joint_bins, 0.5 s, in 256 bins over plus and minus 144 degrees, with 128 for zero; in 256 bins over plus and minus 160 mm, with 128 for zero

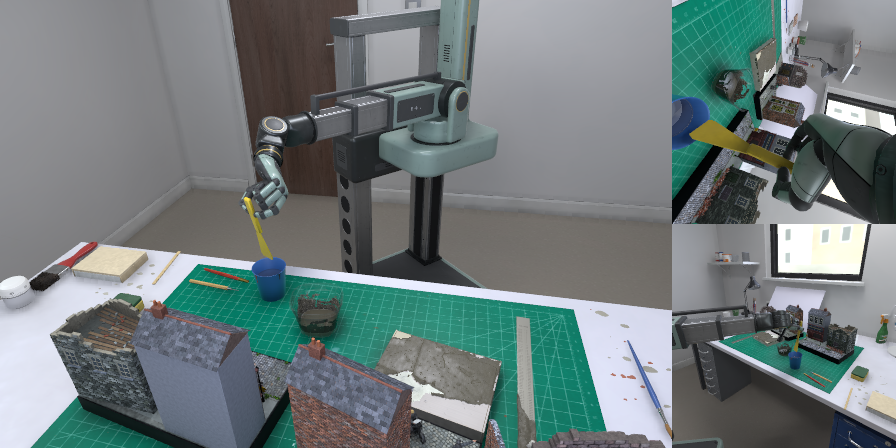R joints 80 93 102 102 63 -53 -146, 312 -729 975, 30 -86 -41, 95 33 0, 5, tips 17 32 106, 19 59 108, 6 45 64, -10 43 56. Torso joints 535. Camera 1127 -962 1413, -77 41 -50, 50 87 -5

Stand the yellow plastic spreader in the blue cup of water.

128 125 135 135 126 127 130 6 128 128 128 128 128 128 128 128 128 128 128 128 128
